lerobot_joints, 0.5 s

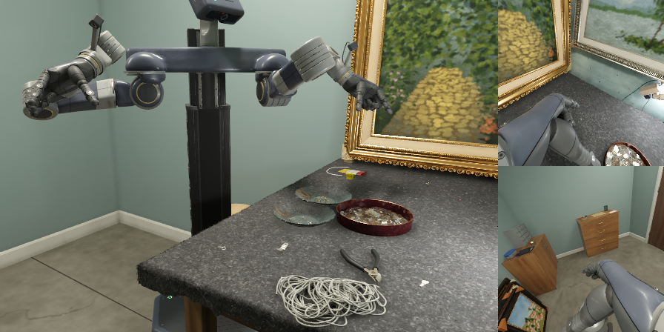R joints 81 88 -53 128 54 -99 124, 452 -352 335, 74 20 -64, 26 -97 0, 96, tips 15 -12 123, 21 106 124, 4 106 125, -13 107 122, -28 104 102. L joints 8 109 64 133 -73 -98 -28, 244 493 284, 67 -2 -74, 11 -99 12, 72, tips 15 12 123, 16 -105 124, 6 -44 79, -10 -40 71, -22 -39 65. Torso joints 478. Camera 1298 -120 392, -95 19 -24, 20 98 0
{"right_j1.pos": 80.6, "right_j2.pos": 88.3, "right_j3.pos": -53.3, "right_j4.pos": 127.9, "right_j5.pos": 53.6, "right_j6.pos": -98.8, "right_j7.pos": 124.3, "right_grip.pos": 100, "right_thumb_x.pos": 14.9, "right_thumb_y.pos": -12.0, "right_thumb_z.pos": 123.1, "right_index_x.pos": 21.1, "right_index_y.pos": 105.6, "right_index_z.pos": 124.3, "right_middle_x.pos": 3.9, "right_middle_y.pos": 106.3, "right_middle_z.pos": 125.3, "right_ring_x.pos": -12.6, "right_ring_y.pos": 106.7, "right_ring_z.pos": 121.6, "right_little_x.pos": -28.2, "right_little_y.pos": 104.3, "right_little_z.pos": 102.2, "left_j1.pos": 8.5, "left_j2.pos": 109.3, "left_j3.pos": 64.0, "left_j4.pos": 132.9, "left_j5.pos": -73.3, "left_j6.pos": -97.7, "left_j7.pos": -28.5, "left_grip.pos": 75, "left_thumb_x.pos": 15.2, "left_thumb_y.pos": 12.2, "left_thumb_z.pos": 123.0, "left_index_x.pos": 15.6, "left_index_y.pos": -105.0, "left_index_z.pos": 124.0, "left_middle_x.pos": 6.0, "left_middle_y.pos": -43.7, "left_middle_z.pos": 79.1, "left_ring_x.pos": -9.7, "left_ring_y.pos": -39.7, "left_ring_z.pos": 71.3, "left_little_x.pos": -21.6, "left_little_y.pos": -38.6, "left_little_z.pos": 65.2, "t1.pos": 477.5}

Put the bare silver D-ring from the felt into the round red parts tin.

{"right_j1.pos": 80.5, "right_j2.pos": 88.3, "right_j3.pos": -53.3, "right_j4.pos": 127.9, "right_j5.pos": 53.6, "right_j6.pos": -98.7, "right_j7.pos": 124.3, "right_grip.pos": 100, "right_thumb_x.pos": 14.9, "right_thumb_y.pos": -12.0, "right_thumb_z.pos": 123.1, "right_index_x.pos": 21.1, "right_index_y.pos": 105.6, "right_index_z.pos": 124.3, "right_middle_x.pos": 3.9, "right_middle_y.pos": 106.3, "right_middle_z.pos": 125.3, "right_ring_x.pos": -12.6, "right_ring_y.pos": 106.7, "right_ring_z.pos": 121.6, "right_little_x.pos": -28.2, "right_little_y.pos": 104.3, "right_little_z.pos": 102.2, "left_j1.pos": 6.9, "left_j2.pos": 103.5, "left_j3.pos": 66.1, "left_j4.pos": 132.7, "left_j5.pos": -69.3, "left_j6.pos": -91.1, "left_j7.pos": -24.7, "left_grip.pos": 51, "left_thumb_x.pos": 15.2, "left_thumb_y.pos": -4.5, "left_thumb_z.pos": 122.6, "left_index_x.pos": 15.5, "left_index_y.pos": -86.9, "left_index_z.pos": 119.6, "left_middle_x.pos": 6.0, "left_middle_y.pos": -43.7, "left_middle_z.pos": 74.1, "left_ring_x.pos": -9.8, "left_ring_y.pos": -40.7, "left_ring_z.pos": 66.3, "left_little_x.pos": -20.6, "left_little_y.pos": -38.6, "left_little_z.pos": 59.2, "t1.pos": 477.5}
